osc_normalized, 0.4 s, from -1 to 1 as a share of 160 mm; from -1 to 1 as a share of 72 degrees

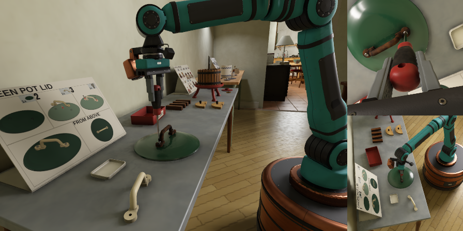R 807 -77 206, 0 0 -100, 82 58 0, 31. Camera 924 527 319, -27 -92 -28, -96 29 -5

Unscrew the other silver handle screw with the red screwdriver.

[-0.001, -0.013, 0.001, -0.002, 0.000, 0.627, 0.61]
